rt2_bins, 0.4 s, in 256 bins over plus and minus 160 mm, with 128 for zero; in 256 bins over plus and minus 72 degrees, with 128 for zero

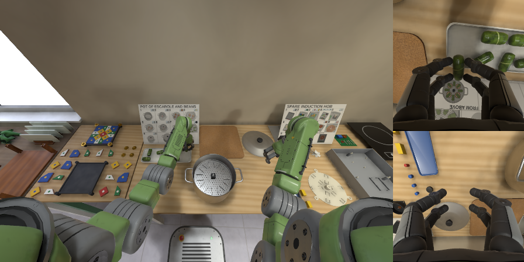R 455 -412 202, 0 0 -100, 0 100 0, 43, tips 18 -30 146, 18 30 146, -18 30 146, -18 -30 146. L 613 70 73, 7 1 -100, -7 100 0, 21, tips 18 18 146, 18 -19 146, -18 -18 146, -18 18 145. Base. Head 0 49. Camera 112 -1 831, 65 0 -76, 0 -100 0

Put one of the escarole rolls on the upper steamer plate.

0 128 128 128 128 128 128 167 128 128 128 128 128 128 128 128 128 128 128 128 128 128 162 128 128 128 243 128 128 128 128 128 128 128 128 128 128 128 128 128 128 128 128 128
